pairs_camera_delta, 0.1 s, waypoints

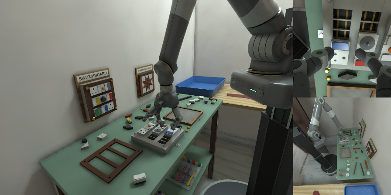R 106 134 746, 9 95 31, -80 -12 59, 40, tips 0 -28 176, 30 125 157, 0 36 180, -30 124 157. Base. Camera 1291, -8 -94 -33

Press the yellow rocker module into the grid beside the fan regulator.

position x=-81 y=-40 z=+71 rotation rx=+5.1 ry=-29.4 rz=-4.8 grip=-9 thumb thumb_x=+0 thumb_y=-1 thumb_z=+0 index index_x=+0 index_y=+1 index_z=+0 middle middle_x=+0 middle_y=-10 middle_z=-2 ring ring_x=+0 ring_y=+0 ring_z=+0 | base forward=+0 left=+0 turn_left=+0.0
